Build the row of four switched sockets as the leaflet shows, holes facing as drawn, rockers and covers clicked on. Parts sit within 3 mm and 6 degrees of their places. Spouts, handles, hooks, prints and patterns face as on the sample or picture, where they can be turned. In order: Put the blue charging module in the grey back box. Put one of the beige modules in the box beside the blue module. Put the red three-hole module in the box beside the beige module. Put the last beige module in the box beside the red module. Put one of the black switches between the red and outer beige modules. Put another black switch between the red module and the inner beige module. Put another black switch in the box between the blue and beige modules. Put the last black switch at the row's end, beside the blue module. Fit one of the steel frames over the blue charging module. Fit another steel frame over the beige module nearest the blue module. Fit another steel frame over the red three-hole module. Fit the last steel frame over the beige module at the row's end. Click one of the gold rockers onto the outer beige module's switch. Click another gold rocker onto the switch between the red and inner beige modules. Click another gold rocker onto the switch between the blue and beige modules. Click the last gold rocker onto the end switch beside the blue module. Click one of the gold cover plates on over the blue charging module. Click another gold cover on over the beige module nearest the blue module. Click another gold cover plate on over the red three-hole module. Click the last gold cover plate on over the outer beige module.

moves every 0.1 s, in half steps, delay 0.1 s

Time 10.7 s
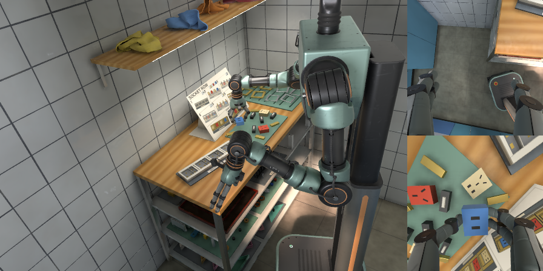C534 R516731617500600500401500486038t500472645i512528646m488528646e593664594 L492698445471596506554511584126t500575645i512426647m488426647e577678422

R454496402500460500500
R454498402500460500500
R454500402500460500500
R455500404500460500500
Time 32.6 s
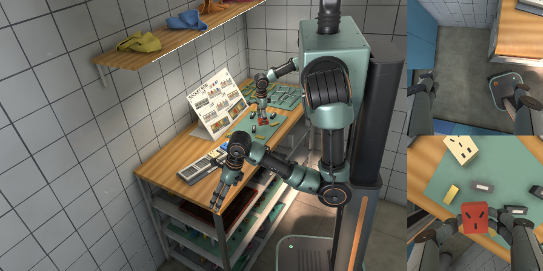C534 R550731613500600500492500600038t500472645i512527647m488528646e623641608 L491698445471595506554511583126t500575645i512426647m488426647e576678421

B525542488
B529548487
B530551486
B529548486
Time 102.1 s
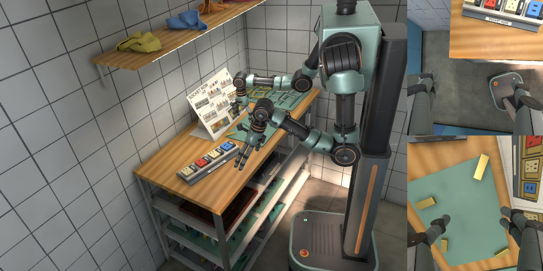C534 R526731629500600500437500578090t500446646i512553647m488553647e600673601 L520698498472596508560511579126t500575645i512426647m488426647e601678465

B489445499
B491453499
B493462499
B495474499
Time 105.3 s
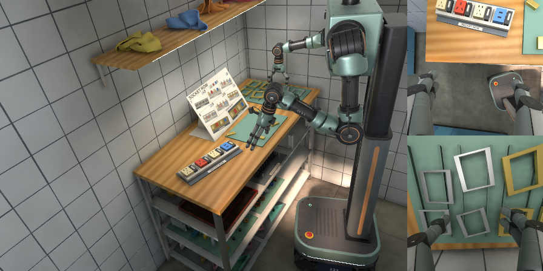C534 R595732721499600500419499558090t500446646i512553647m488553647e658650678 L533698524472596508560511579126t500575645i512426647m488426647e616678494

R532532537502496499500
R516528517
R506520504
R504512499
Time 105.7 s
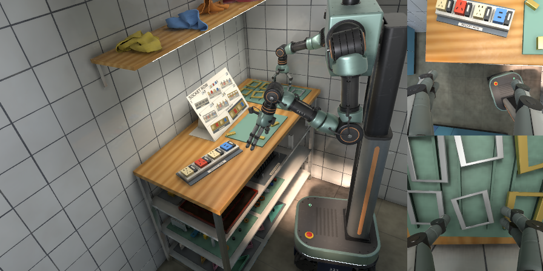C534 R601739729499600501417499556090t500446646i512553647m488553647e656650678 L533698525472596508560511579126t500575645i512426647m488426647e616678494

hold
hold
hold
hold
hold
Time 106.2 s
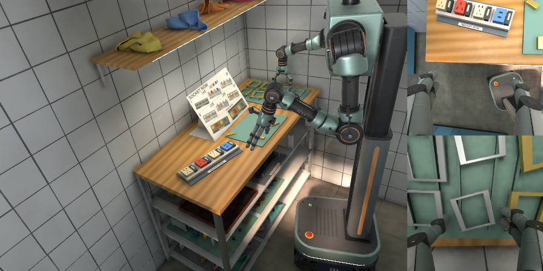C534 R601740729499600501417499556090t500446646i512553647m488553647e655651678 L533698524472596508560511579126t500575645i512426647m488426647e616678494

R500496496
hold
R500496496
hold
hold
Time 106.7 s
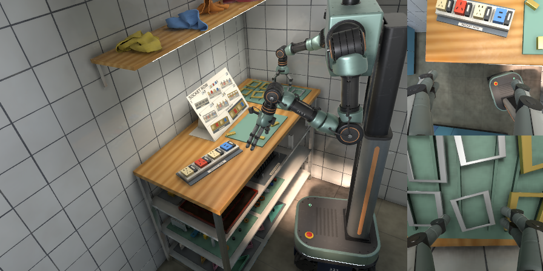C534 R601740728499600501417499556090t500446646i512553647m488553647e655651678 L533698524472596508560511579126t500575645i512426647m488426647e616678494

hold
R501506497t500499500i500501500m500501500
R500514496
R500518496
R500518496
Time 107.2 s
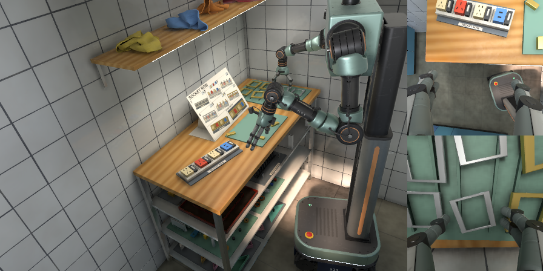C534 R601742728499600501417499556091t500445646i512554647m488553647e654652677 L533698524472596508560511579126t500575645i512426647m488426647e616678494

R501518497
R501516497
R501508497
hold
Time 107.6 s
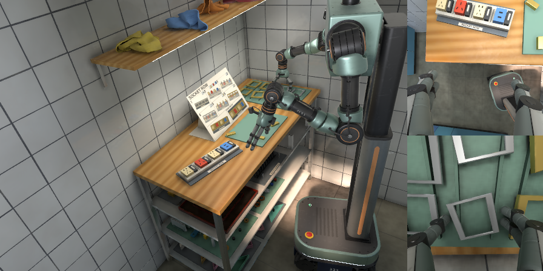C534 R601746728499600501417499556091t500445646i512554647m488554647e651655675 L533698524472596508560511579126t500575645i512426647m488426647e616678494

Rt500500499
hold
Rt500505500i500496500m500496500
Rt500512500i500488500m500488500
hold
Rt500509500i500490500m500490500
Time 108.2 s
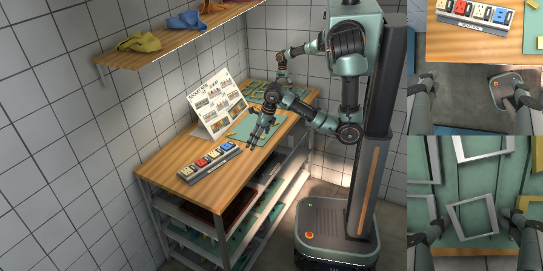C534 R601746728499600501417499556085t500448646i512550647m488550647e651655675 L533698524472596508560511579126t500575645i512426647m488426647e616678494

Rt500498500i500499500m500498500
R503498497498500501500t500503500i500496500m500494500
R503498497t500509500i500492500m500490500
Rt500512500i500491500
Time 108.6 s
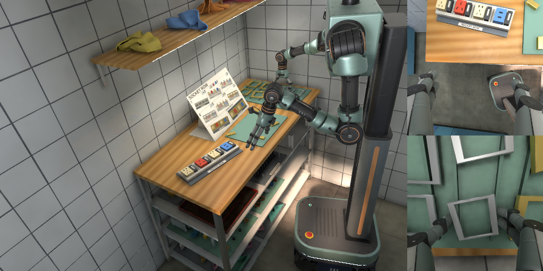C534 R600746728499600500417499556079t500450646i512546647m488548647e651655675 L533698524472596508560511579126t500575645i512426647m488426647e616678494

Rt500513499i500488499m500486499
Ri500488499
R503496497t500512499m500485499
R503488497
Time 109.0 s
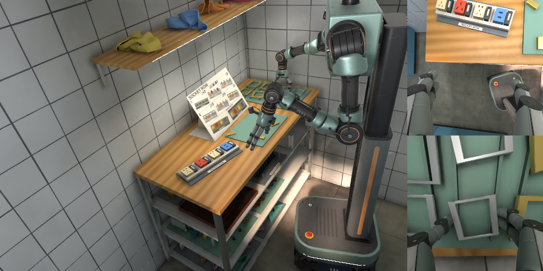C534 R600746728499600500417499556076t500453645i512545647m488547647e651655675 L533698524472596508560511579126t500575645i512426647m488426647e616678494

R503474497
R502454495500504500500
R498440490501508502500
R494436479500514500500
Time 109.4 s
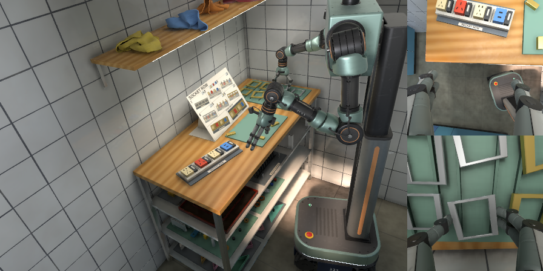C534 R601740728499600500418499558075t500452645i512544646m488546646e654652677 L533698524472596508560511579126t500575645i512426647m488426647e616678494

R490444470500516500500
R489464468500512500500
R491484473500506500500
R496494484
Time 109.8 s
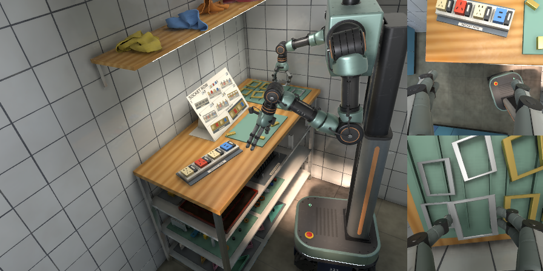C534 R598731722499600501424499565075t500452645i512544646m488546646e662646680 L533698524472596508560511579126t500575645i512426647m488426647e616678494

R500496494
hold
hold
B501504505
B502515518
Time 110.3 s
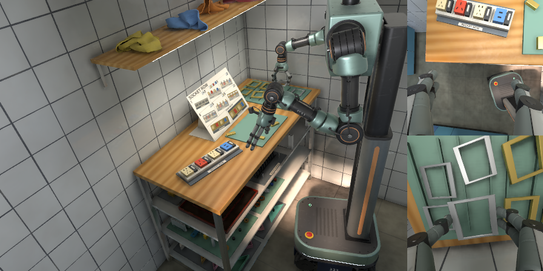C534 R598731721499600500424499565075t500452645i512544646m488546646e662646680 L533698524472596508560511579126t500575645i512426647m488426647e616678494

B504531536
B505545551
B506553560
B505553560
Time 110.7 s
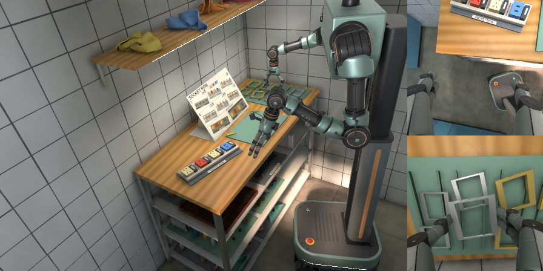C534 R578732707498600500419499558075t500452645i512544646m488546646e646646671 L533698505471595505552512584126t500575645i512426647m488426647e617678480

B505548555
B504534539
B502517522
hold
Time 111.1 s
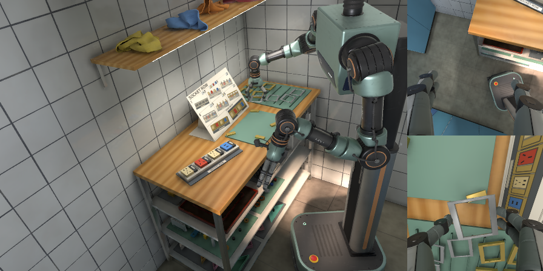C534 R548729673499600501411499545075t500452645i512544646m488546646e621646651 L534699466471596502539510592126t500575645i512426647m488426647e622678459

hold
hold
hold
hold
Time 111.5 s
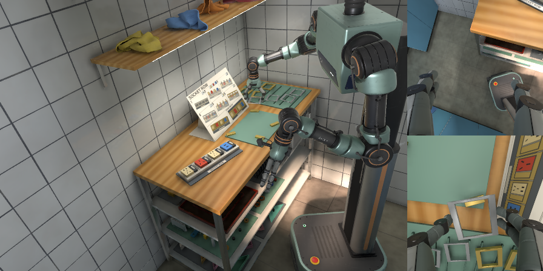C534 R547731674499600500410499544075t500452645i512544646m488546646e619646650 L535698468470595501537511592126t500575645i512426647m488426647e623678459

hold
hold
hold
hold
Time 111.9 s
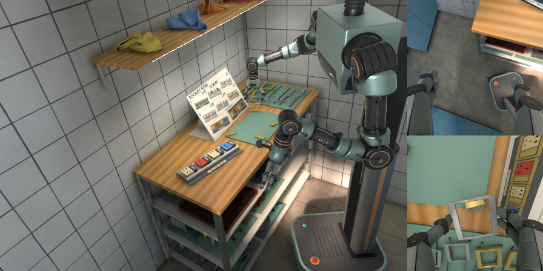C534 R546730672499600500410499543075t500452645i512544646m488546646e619646650 L535698465470596501538511592126t500575645i512426647m488426647e623678458

hold
R494496485
R487496467500502500500
R474496441500506500500
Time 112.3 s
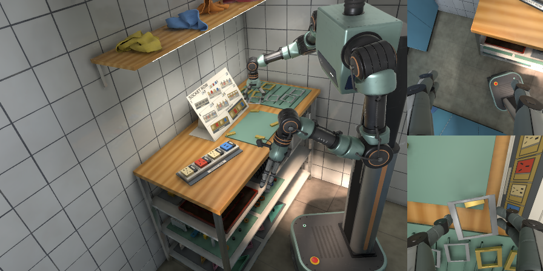C534 R546731672499600500410499544075t500452645i512544646m488546646e619646650 L535698466470596501538511592126t500575645i512426647m488426647e623678459

R463496424500508500500
R453498409500512500500
R451498405500516500500
R449496400500518500500
